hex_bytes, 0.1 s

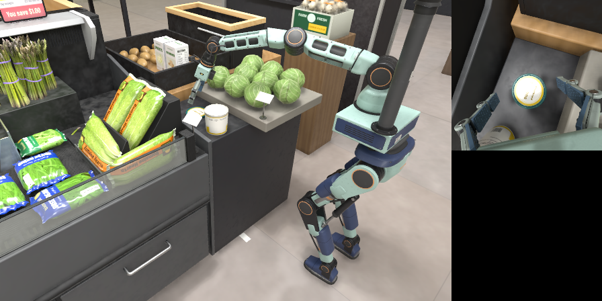R -150 692 1418, -36 93 8, 23 0 97, 135. Camera 1584, 0 58 81, 100 0 0

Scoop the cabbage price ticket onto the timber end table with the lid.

7A37EE8B3800800800068
